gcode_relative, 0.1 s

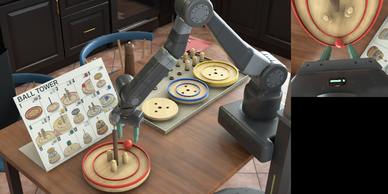R 192 521 77, 0 0 -100, 75 67 0, 54. Base. Camera -1066 1063 1152, 75 -37 -55, -44 -90 -1

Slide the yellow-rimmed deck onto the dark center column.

G91 G1 X10.8 Y-16.5 Z4.3 A-0.1 B0.0 C0.4 S54.3
